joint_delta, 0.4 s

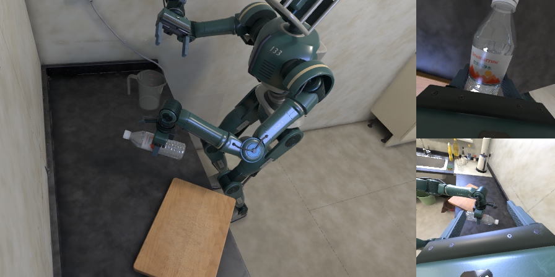R joints 65 22 -30 103 82 -75 144, 501 -1 417, 29 87 -39, 90 -12 41, 92. L joints 54 21 -42 76 -129 99 6, 570 153 97, 11 -14 -98, -47 -88 7, 64. Torso joints 382. Camera 817 872 999, -37 -58 -73, -92 35 19

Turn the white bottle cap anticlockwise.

R530495463491468466534500 L481531528530562424348490
